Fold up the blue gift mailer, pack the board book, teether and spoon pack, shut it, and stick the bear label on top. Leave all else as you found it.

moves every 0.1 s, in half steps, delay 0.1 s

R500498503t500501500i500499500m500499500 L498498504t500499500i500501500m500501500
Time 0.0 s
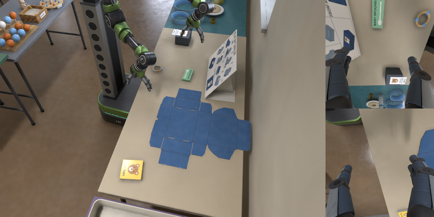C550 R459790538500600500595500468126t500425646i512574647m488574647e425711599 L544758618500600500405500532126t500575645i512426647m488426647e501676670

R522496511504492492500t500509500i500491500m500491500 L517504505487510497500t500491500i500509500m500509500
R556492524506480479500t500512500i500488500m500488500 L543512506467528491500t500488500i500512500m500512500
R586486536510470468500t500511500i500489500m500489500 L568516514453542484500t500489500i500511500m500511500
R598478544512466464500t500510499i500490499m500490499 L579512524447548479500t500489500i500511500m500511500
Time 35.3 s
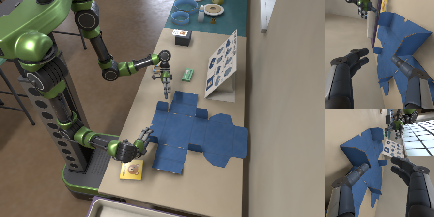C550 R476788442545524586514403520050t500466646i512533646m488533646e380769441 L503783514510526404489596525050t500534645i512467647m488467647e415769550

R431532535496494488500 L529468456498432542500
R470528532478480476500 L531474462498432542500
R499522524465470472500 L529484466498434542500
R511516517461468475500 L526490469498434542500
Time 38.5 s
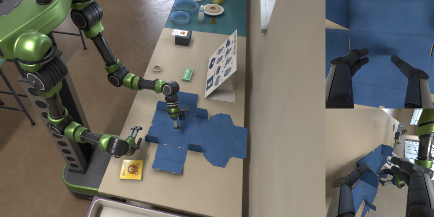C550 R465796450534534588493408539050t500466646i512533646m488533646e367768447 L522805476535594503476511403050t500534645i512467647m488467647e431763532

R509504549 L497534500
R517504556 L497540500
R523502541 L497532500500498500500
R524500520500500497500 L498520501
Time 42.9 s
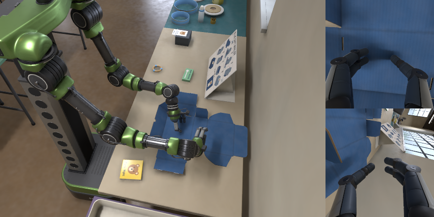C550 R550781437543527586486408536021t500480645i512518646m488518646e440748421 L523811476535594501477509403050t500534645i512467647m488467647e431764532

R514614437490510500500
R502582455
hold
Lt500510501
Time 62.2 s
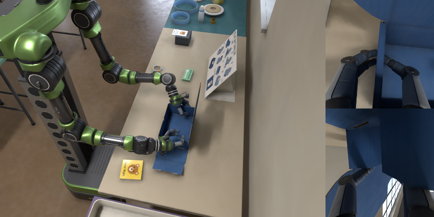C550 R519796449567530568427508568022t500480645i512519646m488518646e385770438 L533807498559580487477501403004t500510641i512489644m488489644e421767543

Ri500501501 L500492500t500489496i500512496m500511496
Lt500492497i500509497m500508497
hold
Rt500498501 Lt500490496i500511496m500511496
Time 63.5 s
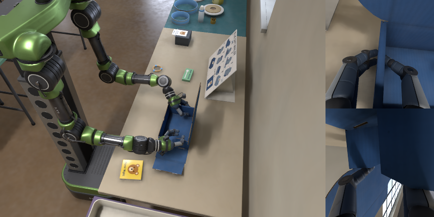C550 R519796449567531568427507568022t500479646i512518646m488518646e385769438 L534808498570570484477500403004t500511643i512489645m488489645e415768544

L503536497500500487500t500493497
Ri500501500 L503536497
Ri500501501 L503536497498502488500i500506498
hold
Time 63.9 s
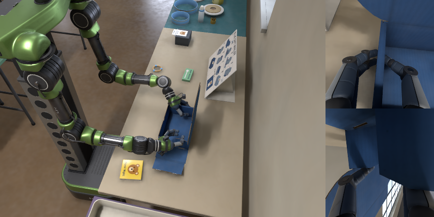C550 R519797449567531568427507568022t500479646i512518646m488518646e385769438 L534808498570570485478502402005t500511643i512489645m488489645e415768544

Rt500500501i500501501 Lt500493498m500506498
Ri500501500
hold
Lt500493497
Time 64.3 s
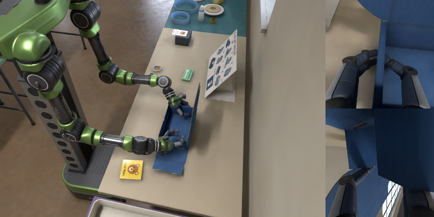C550 R518797449567530568427507568022t500479646i512519647m488518646e385770438 L534809498570570485477501403005t500511643i512489645m488489645e416768544

hold
Rt500500499 L500532497t500495498i500504499m500504499
L499526498497500493500t500498500i500502500m500502500
L496518498497500497500t500501500i500499500m500499500
L494508499497500500500t500502500i500498500m500498500
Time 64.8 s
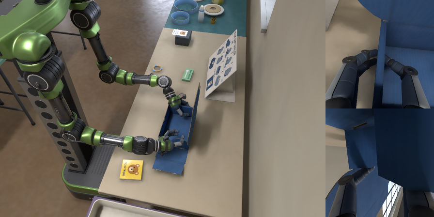C550 R519797449567530568427507568022t500480645i512520647m488518646e385770438 L534809498569571485477501403006t500512643i512489645m488489645e416768544

L494500499498500501500t500503500i500497500m500497500
Rt500499501i500499500 L496498501501500507500t500504500i500496500m500496500
L497494500502500512500t500513501i500487500m500487500
L497476500502500509500t500513502i500487501m500487501
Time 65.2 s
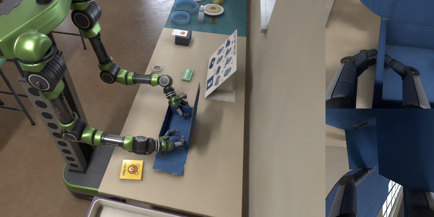C550 R519797449567530568427507568021t500481645i512519647m488518646e385770438 L533809498565574485477500403013t500515643i512485646m488485645e417768544

L494456499t500511502
Rt500498501 L488438502
L481430505t500503500i500497500
L472426507
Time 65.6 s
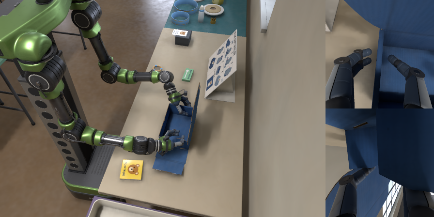C550 R519797449567530568427508568020t500481645i512519647m488518646e385770438 L532801498563576485477500403037t500528645i512474646m488473646e418768544

Rt500497501 L469430512t500501500i500499500m500499500
L472448535
L480470555
L489488547
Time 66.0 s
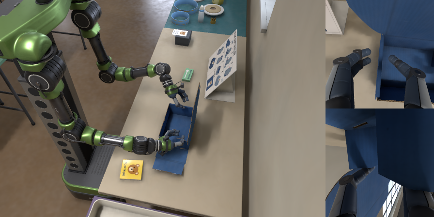C550 R519797449567530568427508568021t500480646i512519647m488518646e385770438 L527789503563576485477500403040t500529645i512472646m488473646e415769545

hold
hold
Ri500501499
hold
R500508503 L500502500
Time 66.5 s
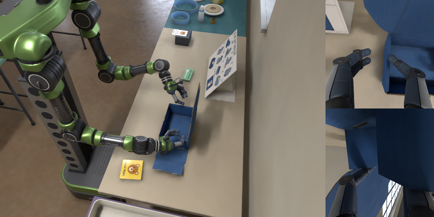C550 R519797449567530568427508568021t500480646i512519647m488518646e385770438 L526788507563576485477500403040t500529645i512472646m488472646e413769546

R499498506i500501500 L503510500501502502500
R500486510 L504522502
R501466507i500500501 L504530502
R499450498t500499500 L500534503
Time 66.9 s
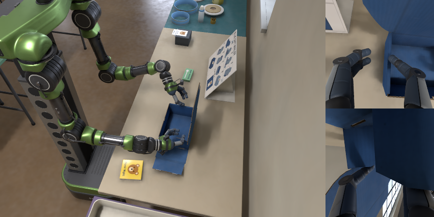C550 R519795450567531568427507568023t500478646i512519646m488518646e385770438 L527791507562577485476500403040t500529645i512472646m488472646e414769546

R489446470t500501499 L497534503
R476456442 L497538503
R469472414 L497540503
R469488407t500501500 L497542503
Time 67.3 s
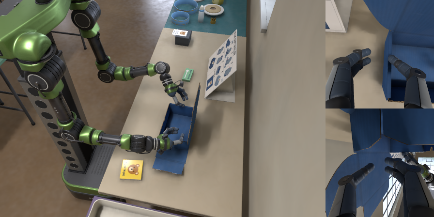C550 R516786443567530568427507568023t500479645i512519647m488518646e384769439 L527793507564575483476499403038t500528644i512472646m488472646e413769546

R479496432 Lt500502502
R490500469
Lt500504503
hold
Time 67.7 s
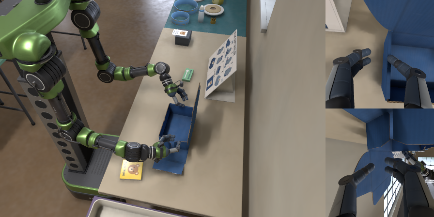C550 R512785432567530568427507568022t500480646i512519647m488518646e383769439 L527793507564575482476497403037t500527644i512472646m488472646e413769546

Lt500505503
Lt500505503
R503500500
R501504504514500504500t500492500i500508500m500509500 L497524505t500511503i500495500m500495500
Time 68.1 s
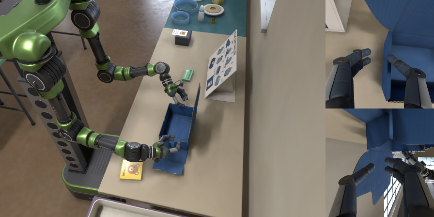C550 R512785433567530568427507568022t500480646i512519647m488518646e383770439 L527793507564575482476497403038t500527644i512472646m488472646e413769546

R498508510540500511500t500483500i500516500m500517500 L498498504t500513503
R494512515563500521500t500482500i500518500m500519500 L498470504t500513503m500495500
R490508513576502524500 L500446500t500511502
R485502510577502525500 L499436496511498507500t500505500
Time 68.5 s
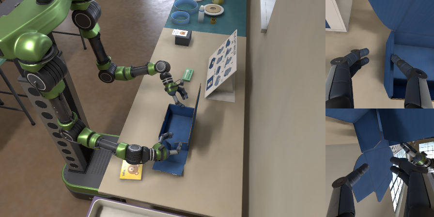C550 R512787435565517574428483567052t500464646i512534647m488534647e384770439 L527791508562577484477499403053t500538647i512468646m488468646e413769546

R482496507577504525500 L497452493522496521500t500496498
R483494504575504526500t500499500 L492466483530490535500t500494498
R487496500575504529500 L489470473534482542500t500494498
R488494494575506529500 L476466458531478542500
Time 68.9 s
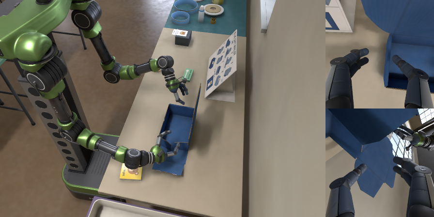C550 R509786436566490574435442550060t500461646i512538647m488538646e383770439 L526783506551586497480509402052t500536646i512467646m488467646e422767543

R488494492575506532500 L464464439527476540500
R487492490573508533500 L454468424520478535500
R488492489572508535500 L450478412514482530500
R487494487571508537500 L456498410506490521500
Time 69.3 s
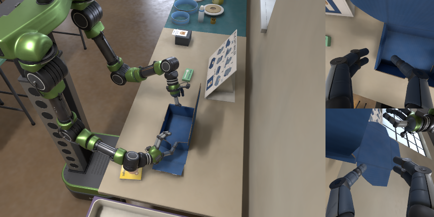C550 R508784434573472562452414518060t500461646i512538647m488538646e382770439 L520777495528594517490521403050t500534645i512467646m488467646e435762534

R489498486571508537500 L467524411500498516500
R490500488570508542500 L484550423493506508500
R490502488568510543500 L503572443487514500500
R488502489565510545500 L522584467485518494500
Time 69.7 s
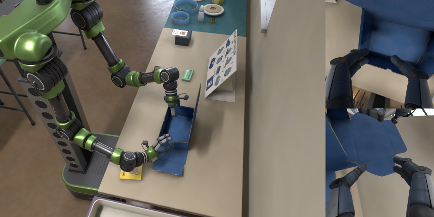C550 R506784431582467546472406483060t500461646i512538647m488538646e379769441 L514781481519596519490521403050t500534645i512467646m488467646e438760527

R485506491565510548500 L537590491484518487500
R485506494561510551500 L544590513486518483500
R483508495561512553500 L549586529486516480500
R479510496558512556500 L540568530491512482500
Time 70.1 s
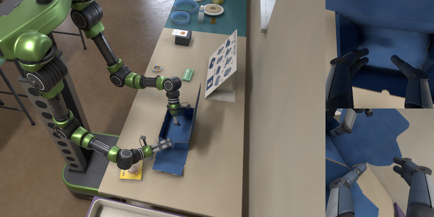C550 R504785429594481527500418443060t500461646i512538647m488538646e376769443 L521798477528596507479513403050t500534645i512467646m488467646e435761529

R475510497555514558500 L524538520
R470506498551516559500 L508512509498502494500
R465504498546518563500
R456500497543520566500
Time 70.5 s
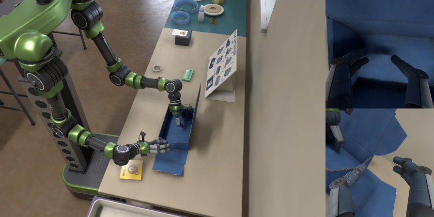C550 R500787428598510516519445418060t500461646i512538647m488538646e372769444 L526805480534594503476511404050t500534645i512467646m488467646e434763532

R451494496540522568500
R455494495531520555500
R472496497516512533500
hold
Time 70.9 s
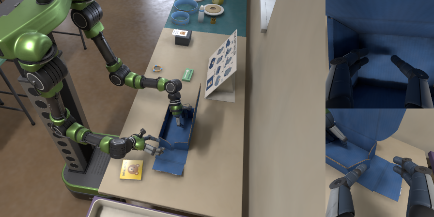C550 R492787427590543510523474406060t500461646i512538647m488538646e370768446 L526805481534594503476511404050t500534645i512467646m488467646e433763533

hold
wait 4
L497498503
hold
hold
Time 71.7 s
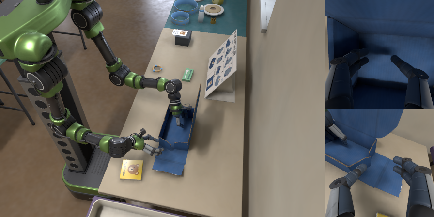C550 R491788427588546510523475406060t500461646i512538647m488538646e371768446 L526805481534594503476511404050t500534645i512467646m488467646e433763533

hold
R541514465502498499500 L500518500
R584532432502496499500 L500534500499498498500
R613560424500496500500 L500540500
R614578447 L500532500
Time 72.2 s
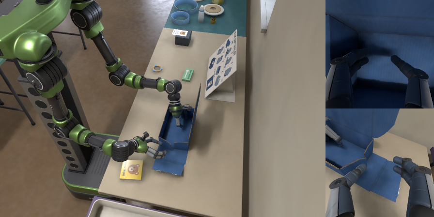C550 R497790421589545511524476406060t500461646i512538647m488538646e378769442 L526808481535594503477511403050t500534645i512467646m488467646e433763533

R587574494 L497522500
R559552535500500500500 L497518503t500501501
R536530574
R530512594 Lt500504502
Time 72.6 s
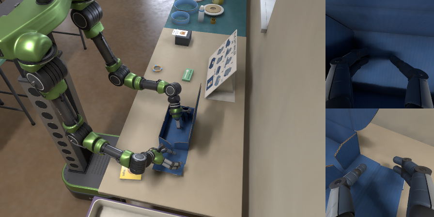C550 R515803417588545512525476406060t500461646i512538647m488538646e393769433 L526811480535594501477510403047t500531644i512467646m488467646e432763533

R524504596
R520500582 Lt500505502
R512500552
R503498516 Lt500506502
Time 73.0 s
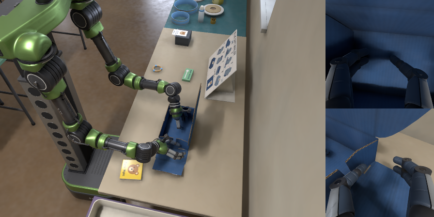C550 R520805433588545512525476406060t500461646i512538647m488538646e393769436 L526811480535594500477509403047t500532644i512467646m488467646e433763533

R484490459t500499500
R468478403 Lt500506502
R455466364500504500500 Lt500507502
R448458347500510500500 Lt500507503
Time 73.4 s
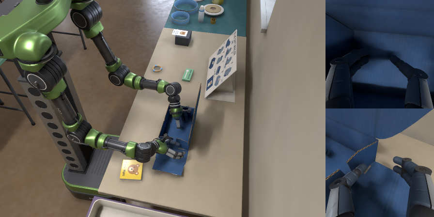C550 R518803428588545512526476406061t500460646i512538647m488538646e392769435 L526811480535594500477509403048t500532645i512467646m488467646e433763533

R445470339501514502500
R443488338503514500500
R448518347503512500500 Lt500508502
R454542367500512500500
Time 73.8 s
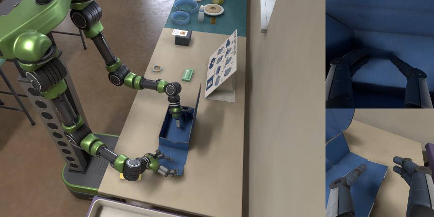C550 R508798400589545507519477405061t500460646i512538647m488538646e393769431 L526811480535594500477509403048t500532646i512467646m488467646e433763533

R472560425500508500500 Lt500509501
R492566483 L498520504506500501500
R505550519 Lt500510501
R505526529504504502500
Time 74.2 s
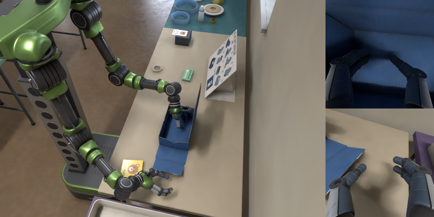C550 R502807384589545503515478404061t500460646i512538647m488538646e395768426 L526811480535594500477509403048t500532646i512467646m488467646e433763533

R501504520523514502500 Lt500511501
R496490514545524502500
R496482524571528502500
R500474541589526505500 Lt500511502
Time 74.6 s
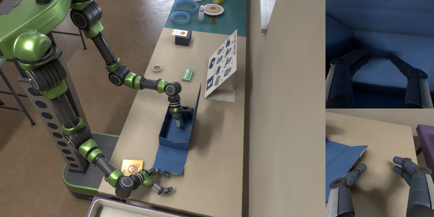C550 R503809387589545502508490401061t500460646i512538647m488538646e394768428 L526811480535594500477509403049t500533645i512467646m488467646e433763533

R507468563601522511500
R514468584608518519500
R519472603610508519500
R522474613606500517500 Lt500512502
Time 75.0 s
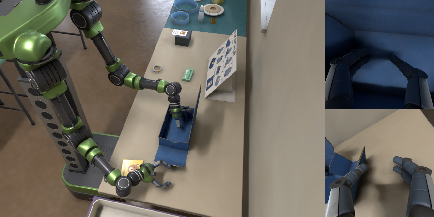C550 R503804397587546516492548412059t500462645i512538647m488538646e392769430 L526811480535594500477509403049t500533645i512467646m488467646e433763533

R520478610593492513500t500498500
R518478601574488509500
R519474590542488502500t500497500 Lt500512502
R521468580512492496500
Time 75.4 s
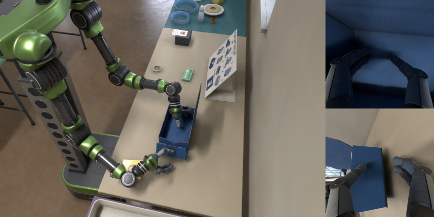C550 R507800417582536544487588454060t500461645i512538647m488538646e392769432 L526811480535594500477509403049t500533645i512467646m488467646e433763533

R523466576484492493500
R522472572471490495500
R516484549475492497500 Lt500512502
R509492524t500501500 Lt500512502
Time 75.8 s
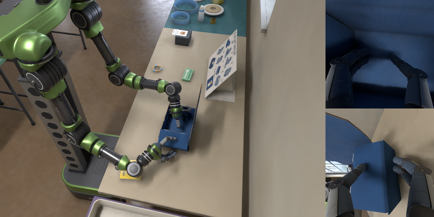C550 R510795430581534548490589454063t500459645i512538647m488538646e390769435 L526811480535594500477509403049t500534645i512467646m488467646e433763533

hold
R500500500t500502500
hold
Rt500502500 Lt500513501
Rt500503500
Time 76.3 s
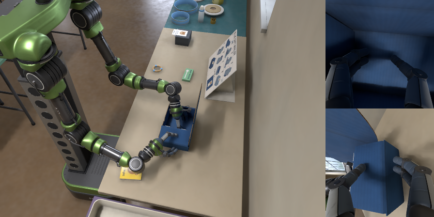C550 R512793434580537547493585447062t500459645i512538647m488538646e390769435 L526811481535594500477509403049t500534646i512467646m488467646e433763533

R503502513485498507500t500509500i500491500m500492500
R509504537459500520500t500512500i500488500m500488500
R513508551436502526500t500512500i500488500m500488500
R512514550425502525500t500512500i500487500m500488500
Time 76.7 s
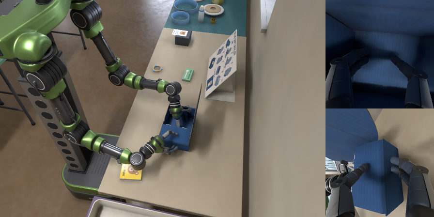C550 R513794438577549542487575435048t500465646i512530647m488531647e389769436 L526811481535594500477509403050t500534645i512467646m488467646e433763533

R512524537420504519500t500513500i500494500m500489500
R513536526417504518500t500511500i500494500m500501500
R518546519421502517500t500502499i500498499m500497499
R522548511431498520500t500501498i500496498m500493498
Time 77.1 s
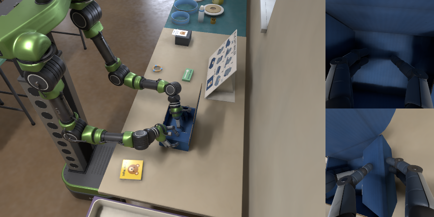C550 R514797443571569513479539410032t500476646i512522647m488527647e387769438 L526811481535594500477509403050t500534645i512467646m488467646e433763533

R525544503449496520500t500500498i500494498m500492498
R523540497470498517500t500503499i500491498
R521534494486502514500i500490498
R517530492496504511500t500504499i500489497m500494499
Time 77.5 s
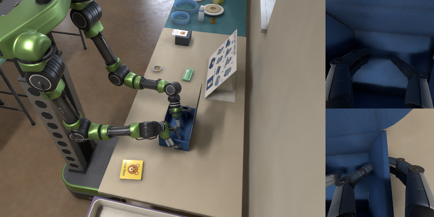C550 R518804443563577488477503403032t500476644i512524646m488525646e393769438 L526811481535594500477509403050t500534645i512467646m488467646e433763533

R511522494t500504499
Rt500506498i500489497m500494499
R503510500503500503500t500506499i500489498m500494499 Lt500513502
Rt500506499i500489498m500493499
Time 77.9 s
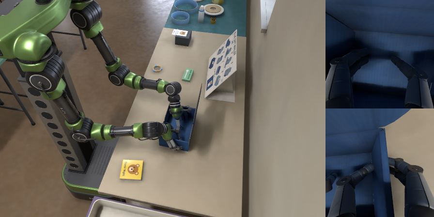C550 R519808442559579485475500403024t500480643i512521645m488521645e396769438 L526811481535594500477509403050t500534645i512467646m488467646e433763533

Rt500506499i500488497m500493498
R501506502
R502506499t500507498i500487496m500492498
R500506497t500508498i500486496m500491498
R501506494t500510497i500485496m500489497
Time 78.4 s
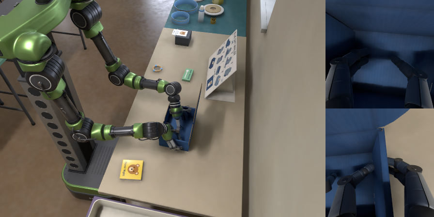C550 R519808442559580485475500403022t500481644i512519645m488520645e397769438 L526811481535594500477509403050t500534646i512467646m488467646e433763533

R499506493t500511496i500485495 Lt500513501
R499504493t500512496i500485495
R499500493t500514495i500484495m500489497
R501498494
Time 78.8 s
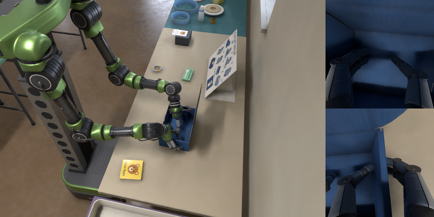C550 R519808441559580485475500403020t500480644i512517645m488518645e396769438 L526811481535594500477509403050t500535646i512467646m488467646e433763533

R501496494t500516494i500484494m500489496
R500494497
R500494497t500519493i500482494m500488496 Lt500511501
hold
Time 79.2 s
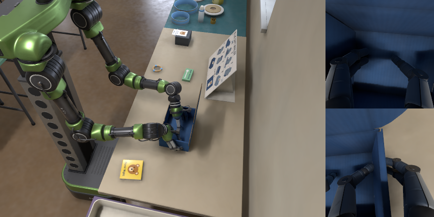C550 R519807440558580486475501403019t500480644i512517646m488517645e397769438 L526811481535594500477509403051t500536646i512467646m488467646e433763533

Rt500520492i500481493m500486495
Rt500520492i500480492m500485494 Lt500510501
Rt500520491i500479491m500484493 Lt500510501
Rt500519491i500478490m500483493 Lt500509501
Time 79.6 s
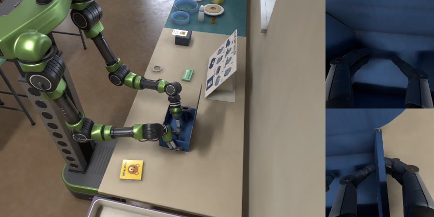C550 R519807440558580485475500403013t500485643i512515646m488515645e396769438 L526811480535594500477509403051t500536645i512467646m488467646e433763533

Ri500477490m500482493 Lt500509502
Rt500514493i500477489m500482492
Rt500514494i500477489m500482492
R499492506
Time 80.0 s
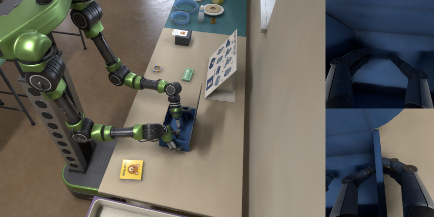C550 R519808439558580485475500403004t500491641i512511645m488512645e396769438 L526811480535594500477509403050t500534646i512467646m488467646e433763533

R499490506
R499488506
R499488506
hold
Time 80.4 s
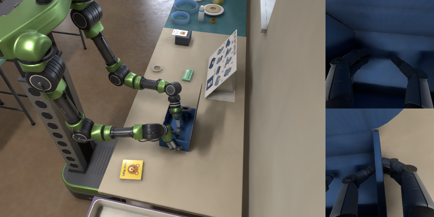C550 R519807439558580485475500403004t500491642i512511645m488512645e396769438 L526810480535594500477509403050t500534646i512467646m488467646e433763533

hold
R504498505497494490500
R505506503495492481500t500511495i500482492m500485493 Lt500509501
R505510503494492477500t500507497i500484493m500487494
R504510505494496479500t500505498i500485493m500489495
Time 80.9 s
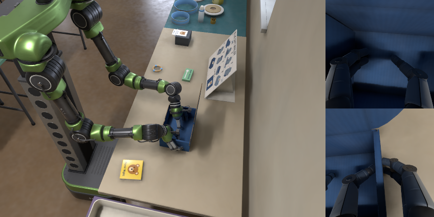C550 R520807439561578485476500403004t500491642i512511646m488512645e395769438 L527811480535594500477509403050t500535646i512467646m488467646e433763533

R505516503493498482500t500504499i500484493m500491496
R507522502496498485500t500503499i500485493m500492497
R507526502496498488500t500503500i500486494m500493498
R507530502495498491500t500506497i500491497m500495499
